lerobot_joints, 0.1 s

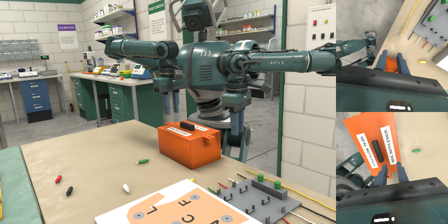R joints 109 5 -97 92 -70 84 15, 390 58 176, -2 0 -100, 94 -35 -2, 26. L joints 92 71 -88 124 93 -93 -41, 365 289 125, -1 0 -100, 100 -7 -1, 27. Torso joints 386. Base. Camera 1104 567 383, -78 -58 -24, -58 81 -7
{"right_j1.pos": 108.7, "right_j2.pos": 5.1, "right_j3.pos": -97.5, "right_j4.pos": 91.6, "right_j5.pos": -70.4, "right_j6.pos": 84.2, "right_j7.pos": 14.9, "right_grip.pos": 24, "left_j1.pos": 91.7, "left_j2.pos": 71.0, "left_j3.pos": -87.5, "left_j4.pos": 123.8, "left_j5.pos": 93.0, "left_j6.pos": -93.4, "left_j7.pos": -40.9, "left_grip.pos": 25, "t1.pos": 386.3, "forward.pos": 0.0, "left.pos": 0.0, "turn_left.pos": 0.0}

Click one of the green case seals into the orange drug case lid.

{"right_j1.pos": 108.2, "right_j2.pos": 12.4, "right_j3.pos": -98.4, "right_j4.pos": 94.3, "right_j5.pos": -71.5, "right_j6.pos": 85.0, "right_j7.pos": 10.4, "right_grip.pos": 24, "left_j1.pos": 89.9, "left_j2.pos": 72.2, "left_j3.pos": -87.8, "left_j4.pos": 116.0, "left_j5.pos": 90.8, "left_j6.pos": -92.0, "left_j7.pos": -44.8, "left_grip.pos": 25, "t1.pos": 386.3, "forward.pos": 0.0, "left.pos": 0.1, "turn_left.pos": 0.0}
